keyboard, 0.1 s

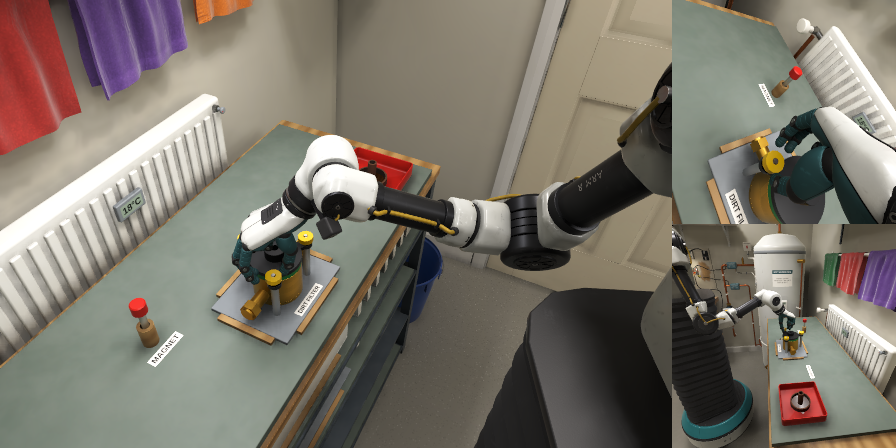R -101 630 569, 0 100 0, -99 0 -16, 33, tips 11 24 124, 24 71 125, 7 72 125, -10 40 66, -21 39 59. Base. Camera 756, 1 67 74, 100 -2 0

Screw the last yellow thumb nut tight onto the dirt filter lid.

> d1 s1 q10 z3
